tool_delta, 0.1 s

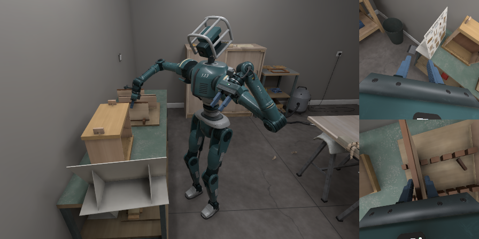R -386 681 1441, -34 94 -2, -7 0 100, 30. L 168 377 794, -60 70 -39, -54 1 84, 42. Base. Camera 840, 0 49 87, 100 0 0

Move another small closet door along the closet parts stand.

R500500466500500500500 L500500500 B500500500
